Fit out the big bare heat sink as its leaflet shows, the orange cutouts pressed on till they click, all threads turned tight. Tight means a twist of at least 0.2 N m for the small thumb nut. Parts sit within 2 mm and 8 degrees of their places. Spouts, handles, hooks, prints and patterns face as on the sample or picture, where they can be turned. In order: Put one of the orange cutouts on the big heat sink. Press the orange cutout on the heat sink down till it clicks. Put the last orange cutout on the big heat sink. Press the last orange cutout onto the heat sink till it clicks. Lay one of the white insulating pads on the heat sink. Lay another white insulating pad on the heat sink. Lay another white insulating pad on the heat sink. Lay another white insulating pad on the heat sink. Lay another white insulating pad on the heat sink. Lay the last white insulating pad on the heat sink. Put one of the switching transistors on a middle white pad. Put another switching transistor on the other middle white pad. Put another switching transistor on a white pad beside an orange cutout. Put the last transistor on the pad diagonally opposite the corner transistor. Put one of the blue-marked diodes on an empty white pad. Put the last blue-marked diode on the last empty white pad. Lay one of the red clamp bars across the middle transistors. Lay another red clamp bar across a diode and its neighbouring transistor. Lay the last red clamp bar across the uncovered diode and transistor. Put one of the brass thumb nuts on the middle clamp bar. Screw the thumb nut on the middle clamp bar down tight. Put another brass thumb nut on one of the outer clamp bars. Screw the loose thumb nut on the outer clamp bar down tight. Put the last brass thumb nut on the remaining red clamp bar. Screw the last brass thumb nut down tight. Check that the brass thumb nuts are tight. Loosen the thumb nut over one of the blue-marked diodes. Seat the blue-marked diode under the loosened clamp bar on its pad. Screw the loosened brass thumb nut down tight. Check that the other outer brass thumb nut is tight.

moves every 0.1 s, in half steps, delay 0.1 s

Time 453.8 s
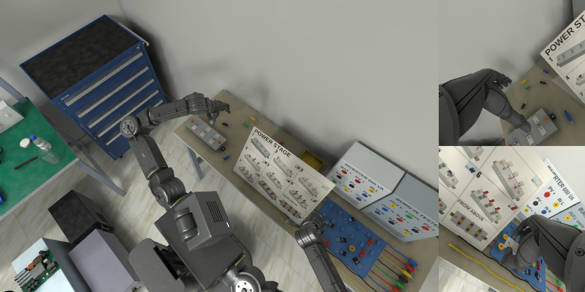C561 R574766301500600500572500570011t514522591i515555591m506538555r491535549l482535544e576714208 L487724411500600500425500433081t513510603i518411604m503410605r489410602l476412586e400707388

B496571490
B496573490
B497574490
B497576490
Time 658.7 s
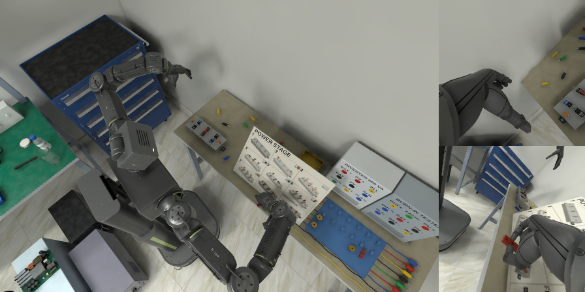C561 R528780327494599509449489585004t514527590i515549591m506538553r492535547l481535542e503725245 L439724468500600500421500439081t513510603i518411604m503410605r489410602l476412586e352706450

B497573490
B497571490
B497568490
Rt501505497r499501500 B497564491
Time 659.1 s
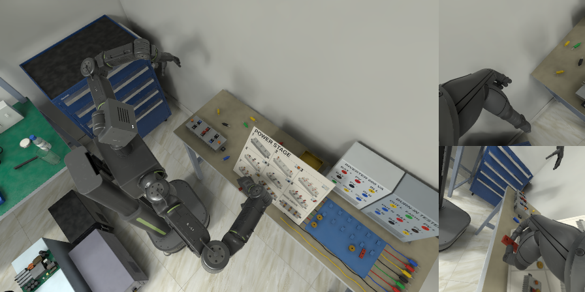C561 R510780344494599509451489587004t514527590i515549591m506538553r492535547l481535542e481725265 L426724487500600499420500441081t513510603i518411604m503410605r489410602l476412586e336706475

B497561491
B497557492
B497553493
B497547494
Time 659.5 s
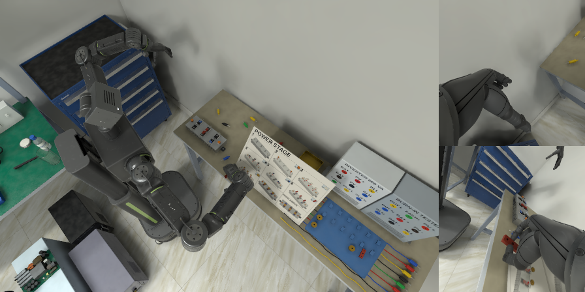C561 R494780360495599509453490588004t515527590i515549591m506538553r491536547l481535542e463725282 L413724506500600499418500443081t513510603i518411604m503410605r489410602l476412586e323706496

B498543494
B498537494
B498532495
B498526496
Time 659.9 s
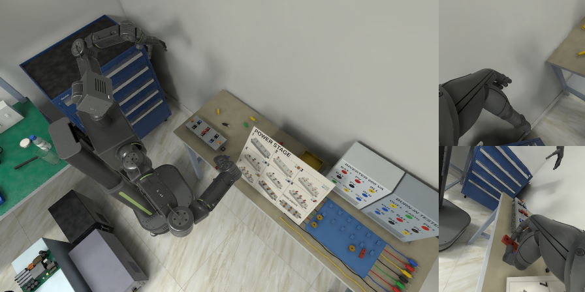C561 R483780373495599509455490589004t515527590i515549591m506538553r491536547l481535542e451725295 L404724519500600499417500444081t513510603i518411604m503410605r489410602l476412586e314706511

B499521497
B500515498
B500509499
hold
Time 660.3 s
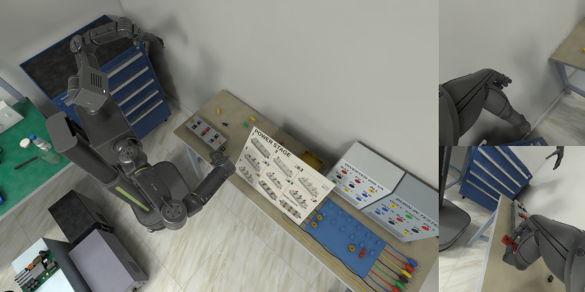C561 R477780379495599509456490589004t515527590i515549591m506538553r491536547l481535542e444725301 L400724527500600499417500445081t513510603i518411604m503410605r489410602l476412586e310706518

hold
hold
hold
hold
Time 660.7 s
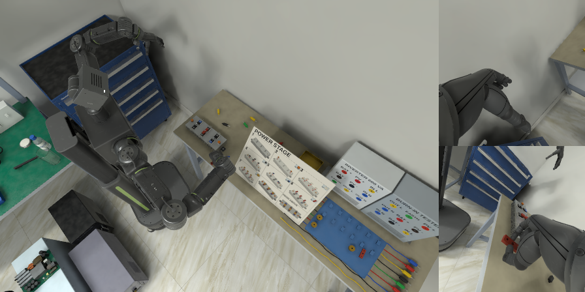C561 R477780379495599509456489589004t515527590i515549591m506538553r491536547l481535542e444725302 L400724526500600500417500445081t513510603i518411604m503410605r489410602l476412586e309706519

R489498520500498500500
R481500541500494500500
R469500573500490500500
R459502599500486500500
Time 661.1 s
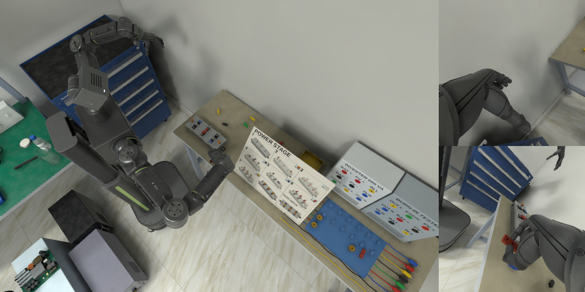C561 R475780383495599509454489588004t515527590i515549591m506538553r491536547l481535542e445724303 L400724526500600500417500445081t513510603i518411604m503410605r489410602l476412586e309706519

R448500623500484498500
R440502640502482499500
R438502647502480499500e580490607
R435502651502480500500e578490625
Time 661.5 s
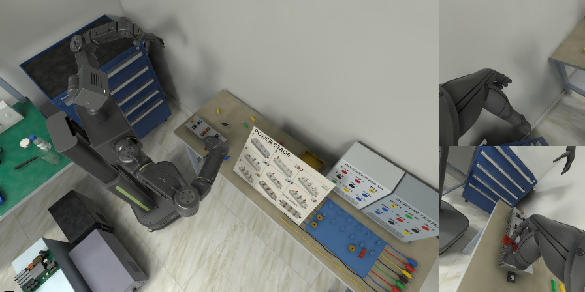C561 R467781404494599508446490584004t515527590i515549591m506538553r491536547l481535542e455724313 L400724527500600500417500445081t513510603i518411604m503410605r489410602l476412586e309706519

R437500651502480500500e570490637
R438502649502482500500e559496641
R441502638502482499500e545496639
R449504621502484499500e532502628
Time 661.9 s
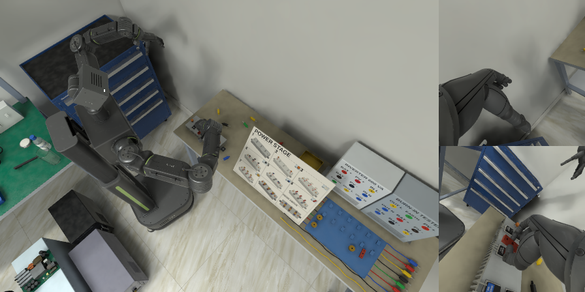C561 R457782429493599507437490577004t515527590i515549591m506538553r491536547l481535542e468722336 L400724527500600500417500445081t513510603i518411604m503410605r489410602l476412586e309706519

R461512589502488499500e518506599
R473520559502492500500e510512568
R486518530
hold
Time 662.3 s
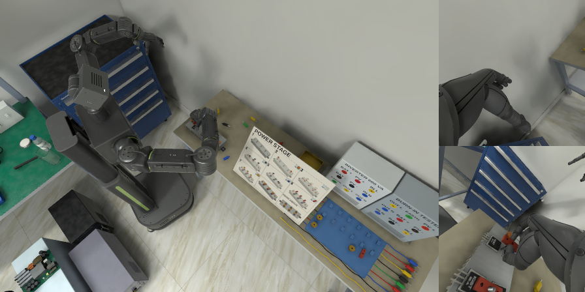C561 R450784444493599507431490572004t515527590i515549591m506538553r491536547l481535542e472723354 L400724527500600499417500445081t513510603i518411604m503410605r489410602l476412586e309706519

hold
R499498498502500499500
hold
hold
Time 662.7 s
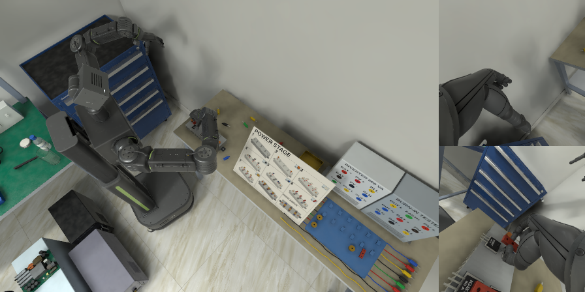C561 R450785445493599508431489571004t515527590i515549591m506538553r491536547l481535542e472723356 L400724527500600500417500445081t513510603i518411604m503410605r489410602l476412586e309707519

R500500498499500496500
R501500496500500494500
R501502496500500494500
hold
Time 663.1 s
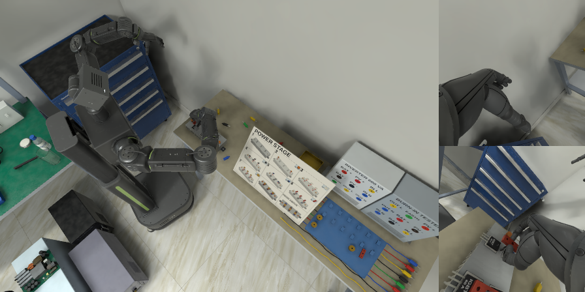C561 R450785445495600508431491571004t515527590i515549591m506538553r491536547l481535542e472723356 L400724527500600499417500445081t513510603i518411604m503410605r489410602l476412586e309707519

R499504498
R499504498
R499506498
R499506498
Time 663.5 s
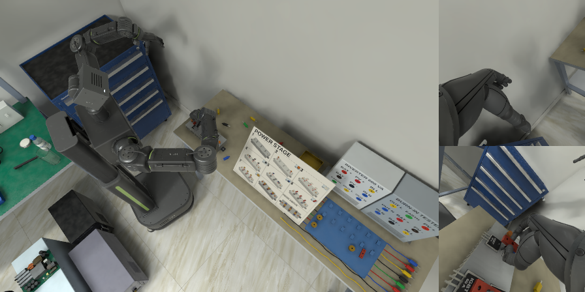C561 R450786445496600508431492571004t515527590i515549591m506538553r491536547l481535542e472723356 L400724527500600499417500445081t513510603i518411604m503410605r489410602l476412586e309707519

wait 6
R499500496
hold
hold
hold
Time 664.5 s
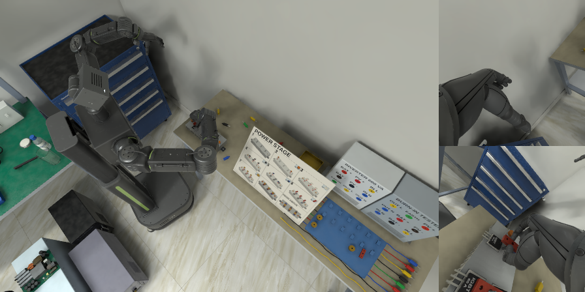C561 R450786445496600508431492571004t515527590i515549591m506538553r491536547l481535542e472723356 L400724527500600499417500445081t513510603i518411604m503410605r489410602l476412586e309707519

R500504498
R500510498
R500516498
R499518498
R499516498500500498500
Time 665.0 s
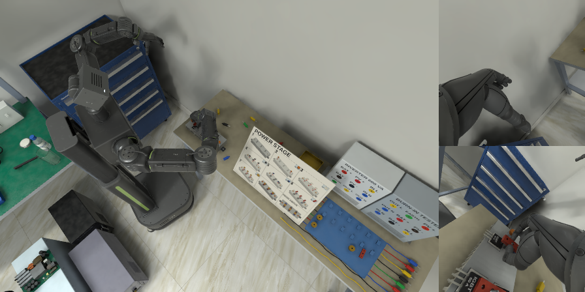C561 R451788445496600508430492571004t515527590i515549591m506538553r491536547l481535542e472724356 L400724527500600499417500445081t513510603i518411604m503410605r489410602l476412586e309707519

R499510498
R499506498500504500500
R498502500500506500500t500504499i500497499
R500500498500506500500t500501500i500499500
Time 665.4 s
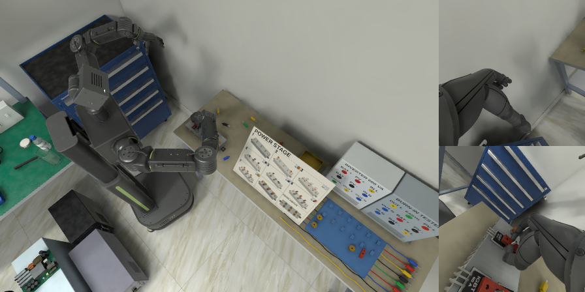C561 R451790445497600508430492571004t515527590i515549591m506538553r491536547l481535542e472725356 L400724527500600499417500445081t513510603i518411604m503410605r489410602l476412586e309707519

Rt500499500i500501500
R499498498t500498500i500501500
Rt500498500i500502500
Rt500497500i500502500
